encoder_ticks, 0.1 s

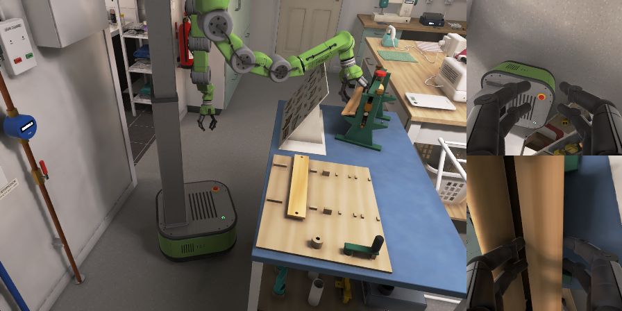R joints -4 37 23 54 122 118 2, 718 -230 994, 31 -29 -90, -66 61 -43, 50, tips 18 -34 146, 18 32 147, -18 33 146, -18 -33 146. L joints 74 -3 -7 71 155 87 -88, 135 388 552, -6 -20 -98, 98 19 -10, 40, tips 18 28 147, 18 -27 147, -18 -27 147, -18 27 147. Torso joints 731. Base. Camera -126 -1400 1574, 20 80 -56, 98 -22 3
2002,2473,2306,2663,3437,3389,2075,50,18,-34,146,18,32,147,-18,33,146,-18,-33,146,2893,2019,1965,2856,3807,3038,1044,40,18,28,147,18,-27,147,-18,-27,147,-18,27,147,731,0,0,2048

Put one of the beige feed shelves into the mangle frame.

2003,2474,2304,2662,3438,3385,2077,52,18,-36,146,18,33,146,-18,33,146,-18,-35,146,2892,2019,1966,2857,3807,3038,1045,40,18,29,147,18,-28,147,-18,-28,147,-18,28,147,731,0,0,2048
